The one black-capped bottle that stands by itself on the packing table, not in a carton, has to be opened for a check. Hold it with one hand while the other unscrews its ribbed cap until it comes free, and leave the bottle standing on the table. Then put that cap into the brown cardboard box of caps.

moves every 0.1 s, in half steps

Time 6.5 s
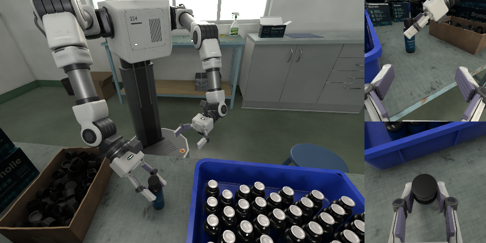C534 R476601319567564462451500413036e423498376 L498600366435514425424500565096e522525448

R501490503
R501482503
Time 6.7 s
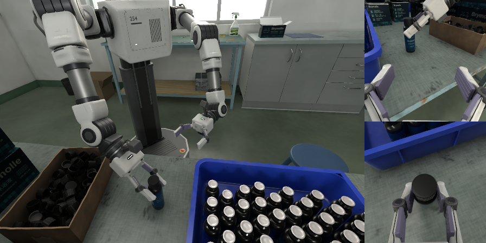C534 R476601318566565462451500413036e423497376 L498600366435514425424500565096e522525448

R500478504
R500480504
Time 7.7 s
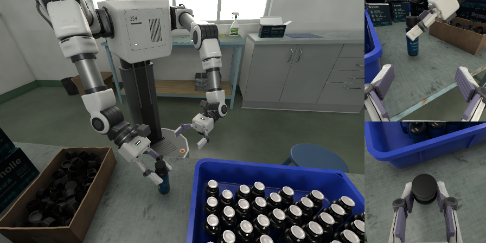C534 R481598331568564464454499411036e426491378 L498599365435514425424500565096e522525448

R535500593501494498500 L502494501
R532500589503492499500 L502494501500498500500
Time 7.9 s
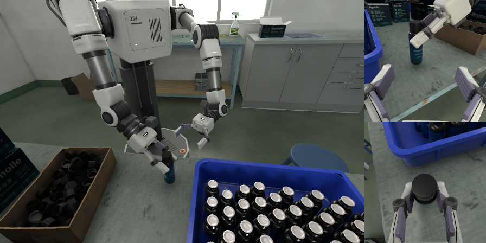C534 R484598341568564465455500411036e431489381 L499599365436514425424500565096e522525448

R532500585500492500500
R526504569500494500500 L501496503
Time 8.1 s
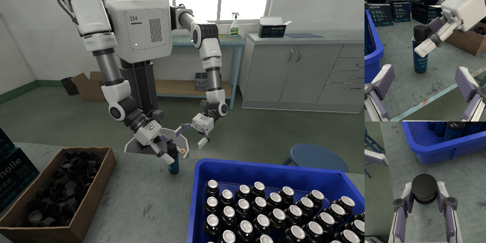C534 R488598349569564467458499409036e436487383 L499599365436514424424500565096e522525448

R519510550
R509512528
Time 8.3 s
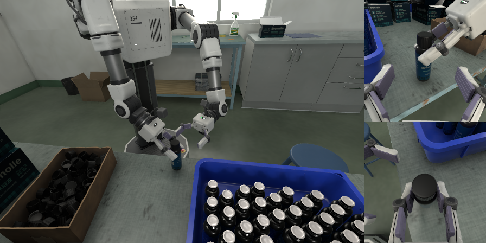C534 R489600353569564468458500409036e440488385 L499599365436514424424500565096e522525448

R502510510501498498500
hold
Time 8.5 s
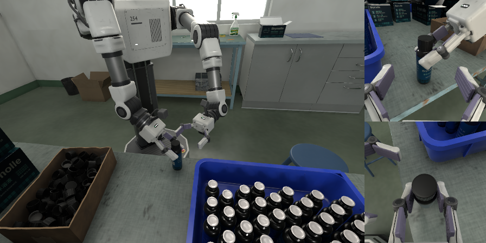C534 R489601354570564469459500409036e440489385 L499599365436514424424500565096e522525448

R499502502500500500522
hold
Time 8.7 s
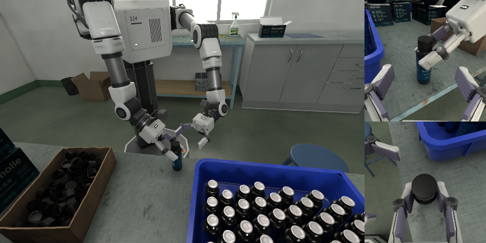C534 R489601354570564468459500409040e440489385 L499599365436514424424500565096e522525448

hold
hold
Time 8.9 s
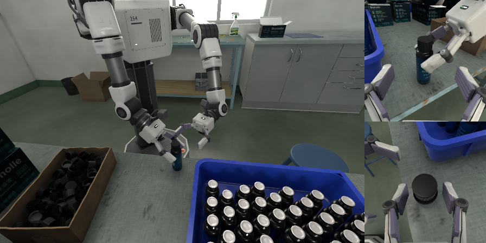C534 R489601354570564468459500409058e441489385 L499599365436514424424500565096e522525448

R499496502
R498486504
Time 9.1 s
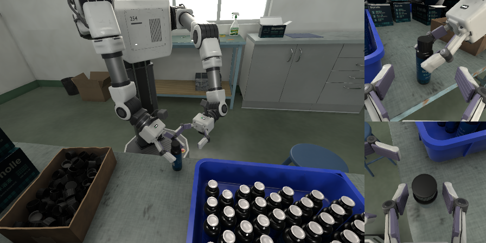C534 R489601354570564468459500409058e440489385 L499599365436514424424500565096e522525448

R498472505
R495450506
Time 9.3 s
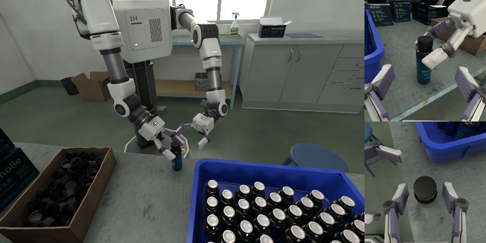C534 R489597354570564468459500409058e440487386 L499599365436514424424500565096e522525448

R492432507503498499500 L499496502500500500470
R495436506509494495500 L497498501
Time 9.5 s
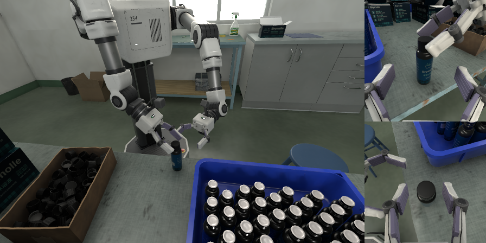C534 R488590355571564470459502409058e437480387 L499599365436514424424500565088e522525448

R498446505517488492500 L493504497
R502466505527482493500 L485514485
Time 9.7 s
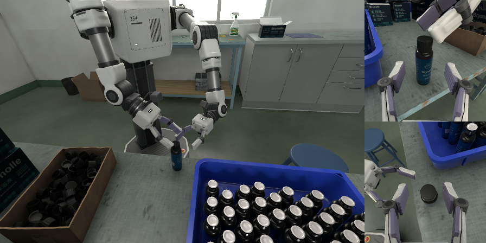C534 R488585355574564478464510407058e433476386 L498600364436514424424500565066e522526448

R505482504536478494500 L478524475
R503492503540478503500 L472530470
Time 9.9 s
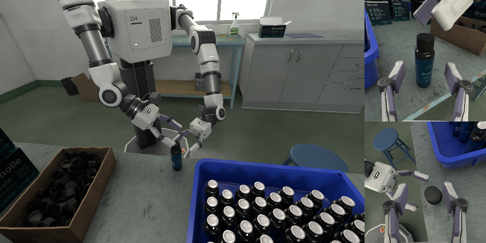C534 R489584355576565494472524407058e429475384 L495603360436514425424500565066e520531448

R503496503539480511500 L469526466
R502496505535482520500 L471518472
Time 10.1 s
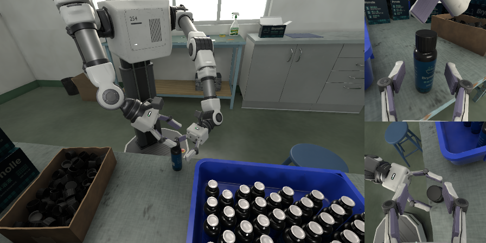C534 R489584355572568508477535409058e428477383 L492606356436514425424500565066e518538449

R501496507533484530500 L478510477
R502498505527490538500 L483504484
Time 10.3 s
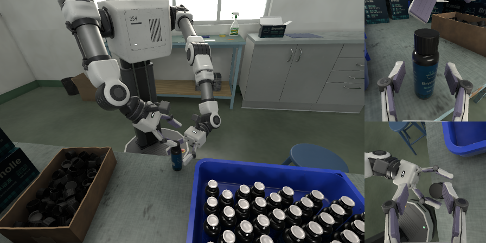C534 R489583355563575520477543412058e429478384 L489607354436514425424500565066e516543451

R502500505518496543500 L488500492
R500502504511500549500 L494498499
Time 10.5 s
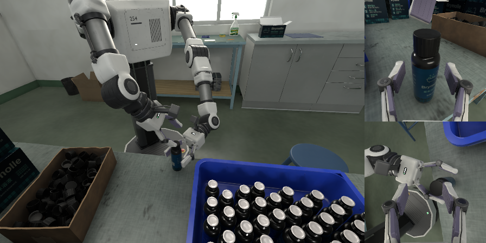C534 R489583355549583526471543415058e434478385 L488608352436514425424500565066e514546452

R499502502502506549500 L498496504498500499460
R500502500492512551500 L500496504498500499460
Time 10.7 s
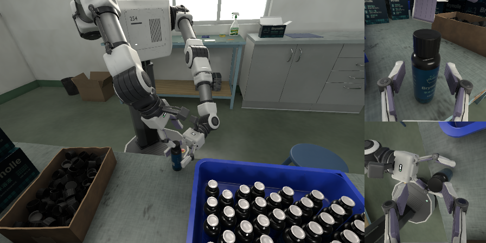C534 R489584355534591524461537416058e439478388 L488608352436514425424500565063e514547452

R500502500484516550500 L499496506500500500460
R500504500477518547500 L499496506500500500460
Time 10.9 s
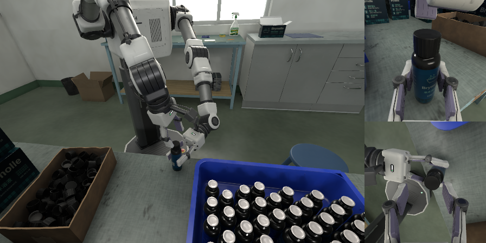C534 R489584355518597517451523416058e444477392 L488608352436514425424500565035e514547452

R501504498471518540500 L498496505500500500464
R503500499474516528500
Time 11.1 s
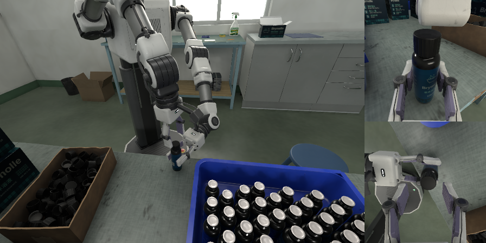C534 R489585354505600506443508418058e450477397 L488608352436514425424500565035e514547452

R501498503484510517500
R499498502492504507500 L499496506
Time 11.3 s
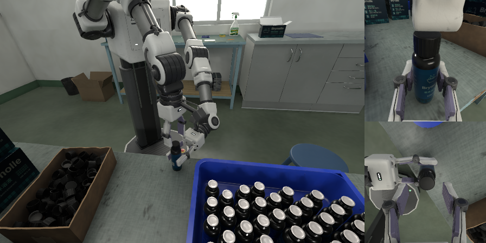C534 R490585354501600501440501420058e453476399 L488608352436514425424500565035e514547452

R499500502497502503500
hold
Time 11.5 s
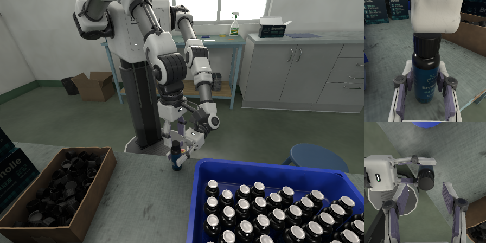C534 R490585354500600500440500420058e453476400 L488608352436514425424500565035e514547452

R498498504
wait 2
L499496506
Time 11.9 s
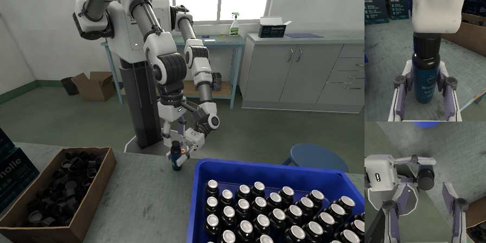C534 R489585354500600500440500420058e453476400 L488608352436514425424500565035e514547452

L499494508
hold
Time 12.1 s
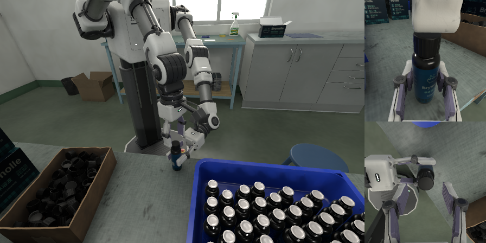C534 R489585354500600500440500420058e453476400 L488608353436514425424500565035e514546452

hold
hold
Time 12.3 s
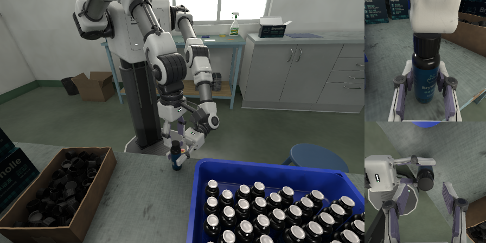C534 R489585354500600500440500420058e453476400 L488608353436514425424500565035e514546451

R500504504
R500514504
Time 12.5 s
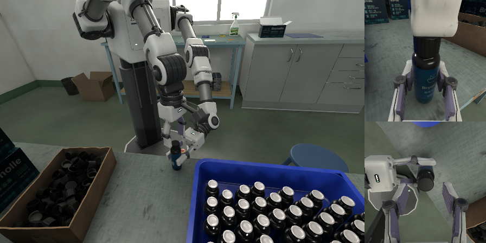C534 R489586354500600500440500420058e454476400 L488607353436514425424500565035e514546451

R501524503
R499530502
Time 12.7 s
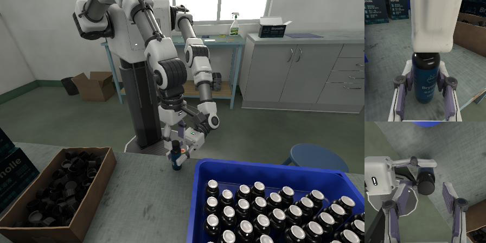C534 R489589354500600500440500420058e454478399 L488607353436514425424500565035e514546451

R499526502
R499518502500498500460
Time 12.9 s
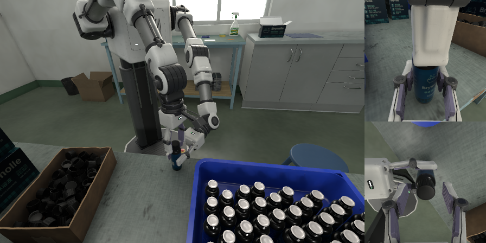C534 R489592354500600500440500420057e454481398 L488607353436514425424500565035e514546451

R498508504500498500460
R498500504498500499460
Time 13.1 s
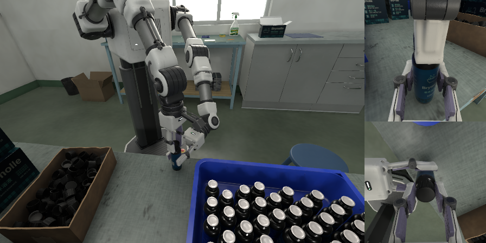C534 R489593354500600500441500420030e454482398 L488607353436514425424500565035e514546451

R500496504498500499467
R500496504500498500500
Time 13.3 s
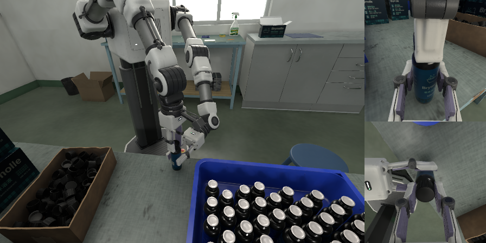C534 R489593354500600500441500419029e454482398 L488607353436514425424501565035e514546452

R501498503500480500500
R501498503500458500500
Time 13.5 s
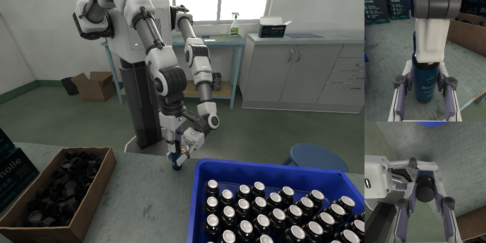C534 R489593354500600500449500414029e454482398 L488607353436514424423500564035e514546451

R500496504500424500500
R500496504500396500500
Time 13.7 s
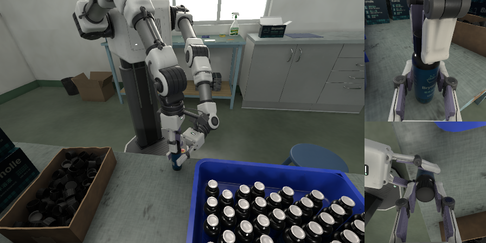C534 R489593354500600500478500403029e455482398 L488607353436514424423500564035e514546451

R500496504500382500500
R498496504500380500500
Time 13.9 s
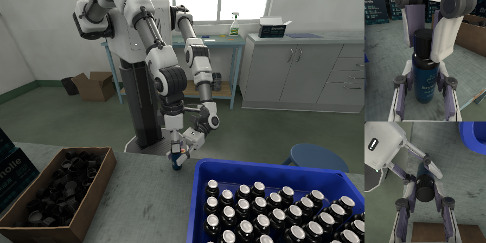C534 R489593354500600500522500402029e455482398 L488607353436514425424500565035e514546451

R499496502500380500500
R501498503500384500500
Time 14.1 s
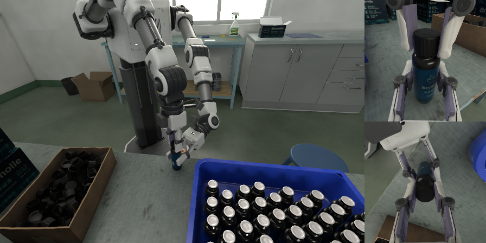C534 R489593354500600500562500421029e454482398 L488607353436514425424500565035e514546451

R500498504500382500500
R500496504500382500500
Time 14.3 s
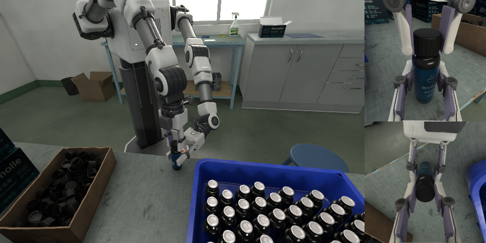C534 R489593354500600500590500455029e455482398 L488607353436514425424500565035e514546451

R500496504500382500500
R501496503500384500500
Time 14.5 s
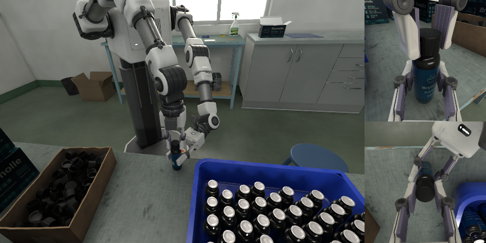C534 R489593354500600500600500497029e455481398 L488607353436514425424500565035e514546451

R499498502500382500500
R499498502500380500500
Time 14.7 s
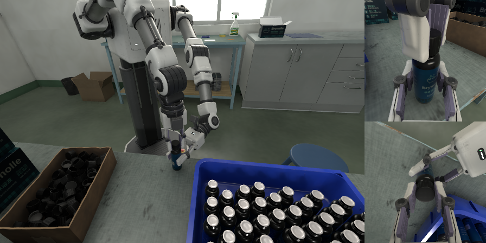C534 R489593354500600500591500541029e454482398 L488607353436514425424500565035e514546451

R500496504500382500500
R500496504500384500500
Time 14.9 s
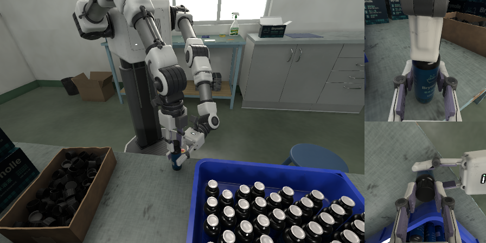C534 R489592354500600500566500576029e454481398 L488607353436514425424500565035e514546451

R500496504500382500500
R500498504500382500500
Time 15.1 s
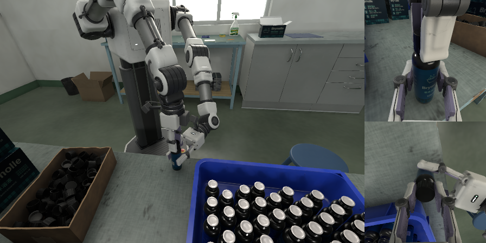C534 R489592354500600500527500596029e454481398 L488607353436514425424500565035e514546451

R501498503500382500500
R501496503500380500500
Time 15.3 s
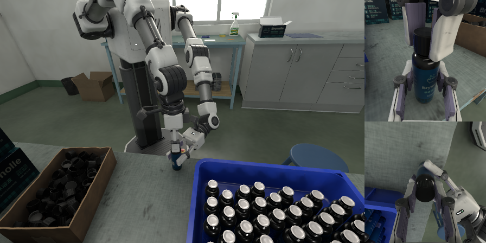C534 R489592354500600500483500599029e454481398 L488607353436514425424500565035e514546451

R498496504500382500500
R498496504500384500500
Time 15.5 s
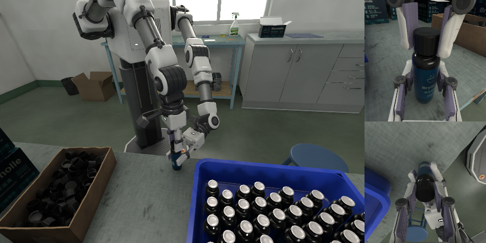C534 R489592354500600500443500582029e454481398 L488607353436514425424500565035e514546451

R500496504500382500500
R501496503500380500500
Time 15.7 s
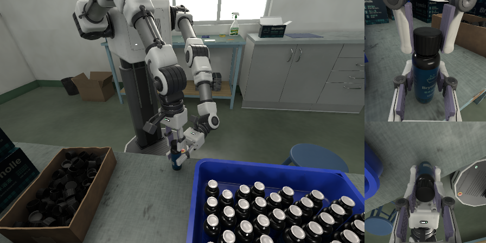C534 R489592354500600500413500550029e454481398 L488607353436514425424500565035e514546451

R501498503500382500500
R500498504500384500500
